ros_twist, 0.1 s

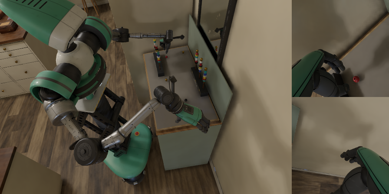R 578 -173 1158, 0 0 -100, 100 0 0, 96, tips 15 -12 123, 21 106 124, 4 106 125, -13 107 122, -28 104 102. L 320 621 891, -15 -9 -98, 33 -94 4, 31, tips 15 -24 125, 24 -70 126, 6 -70 126, -10 -41 66, -22 -39 59. Base. Camera 580 -575 1865, -25 57 -78, 96 23 -14

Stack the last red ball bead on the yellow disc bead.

right_twist: {linear: {x: 0.000, y: 0.000, z: 0.000}, angular: {x: 0.00, y: 0.00, z: 0.00}}
right_gripper: {position: 0.096}
right_thumb: {thumb_x: 0.000, thumb_y: 0.000, thumb_z: 0.000}
right_index: {index_x: 0.000, index_y: 0.000, index_z: 0.000}
right_middle: {middle_x: 0.000, middle_y: 0.000, middle_z: 0.000}
right_ring: {ring_x: 0.000, ring_y: 0.000, ring_z: 0.000}
right_little: {little_x: 0.000, little_y: 0.000, little_z: 0.000}
left_twist: {linear: {x: 0.000, y: 0.000, z: -0.070}, angular: {x: 0.10, y: 0.02, z: 0.75}}
left_gripper: {position: 0.032}
left_thumb: {thumb_x: 0.000, thumb_y: 0.000, thumb_z: 0.000}
left_index: {index_x: 0.000, index_y: 0.000, index_z: 0.000}
left_middle: {middle_x: 0.000, middle_y: 0.000, middle_z: 0.000}
left_ring: {ring_x: 0.000, ring_y: 0.000, ring_z: 0.000}
left_little: {little_x: 0.000, little_y: 0.000, little_z: 0.000}
cmd_vel: {linear: {x: 0.000, y: 0.000}, angular: {z: 0.00}}
